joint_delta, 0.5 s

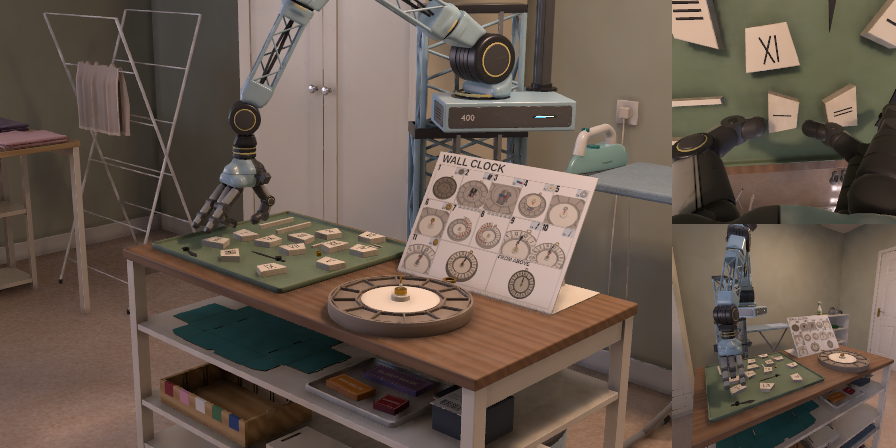R joints 67 53 -9 101 17 25 -32, 250 -649 45, 1 -3 -100, 56 -83 3, 44, tips 0 -34 157, 30 124 157, 0 33 160, -30 125 157. Torso joints 628. Base. Camera 2711 -592 708, -96 7 -26, 7 100 0

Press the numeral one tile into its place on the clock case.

R500508502498499493498501t500500500i500500500m500500500r500500500 B500500500
